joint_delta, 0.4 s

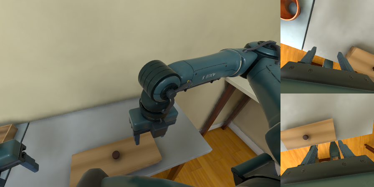R joints 91 41 -85 139 -87 93 -82, 282 -115 164, 4 2 -100, 0 -100 -2, 70. L joints 91 73 -99 134 -95 84 -108, 321 266 104, 0 0 -100, 17 -98 0, 70. Torso joints 390. Base. Camera 109 -27 505, 71 -24 -66, -32 -95 0

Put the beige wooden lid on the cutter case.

done
